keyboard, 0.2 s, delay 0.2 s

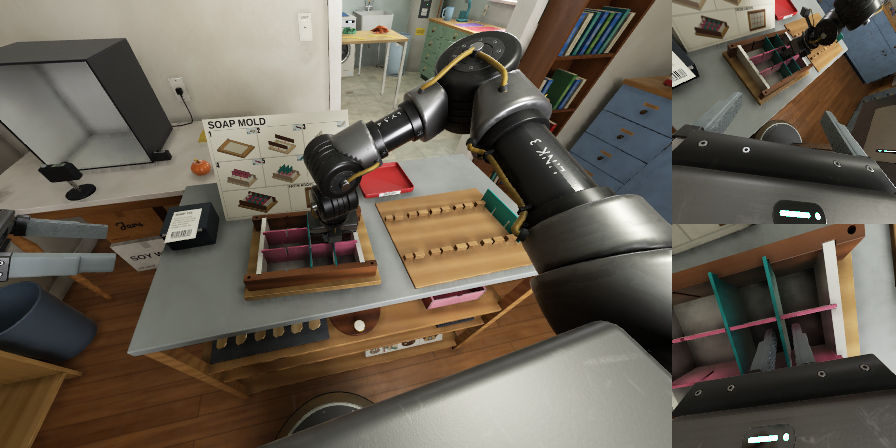R -12 498 409, -4 95 32, 99 0 13, 23. L -314 250 191, 65 63 43, 71 -29 -64, 110. Base. Camera 561, 0 74 67, 100 0 0

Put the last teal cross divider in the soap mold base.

R> r10 x1
